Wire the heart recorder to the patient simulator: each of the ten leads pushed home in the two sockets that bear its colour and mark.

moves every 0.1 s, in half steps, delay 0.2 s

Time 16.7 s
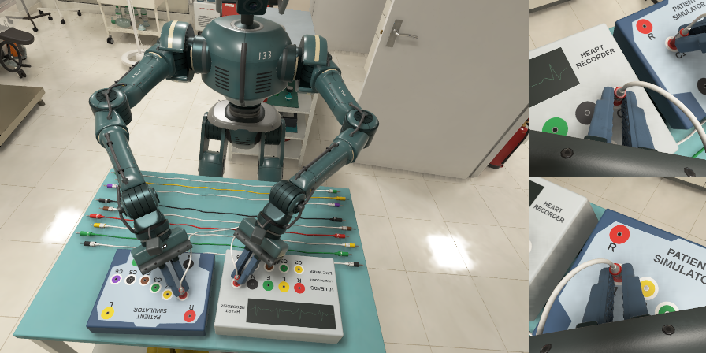C545 R469661320541575448421500439011e411611414 L498658327456576451426500567010e571609410

R500498500 L500496500500500500500
hold
hold
hold
R501496502
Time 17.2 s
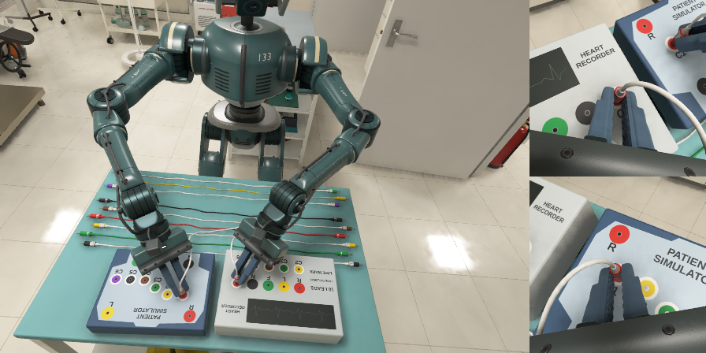C545 R469661320541576449421501439011e411609414 L498658327456576452426499567010e572608410

hold
R499496502
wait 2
R499496502499500498510 L500496500498500501510
R499496502499500498508 L500496500498500501508
L501500502500500500500
hold
R497496505 L506498505
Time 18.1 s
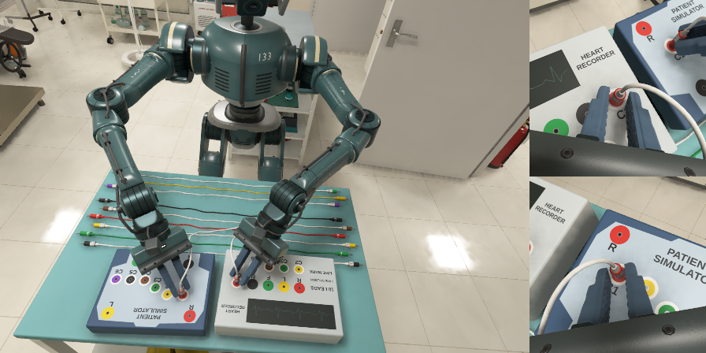C545 R469660320541575448421501439019e410609414 L498657327456576452426500567018e572608410

R491482513 L512482513
R480460523502498506500 L524458524501502498500
R465438536506494513500 L540434534503506491500
R453432544513488523500 L557428537508514479500
R442442545520482538500 L571442535514522464500
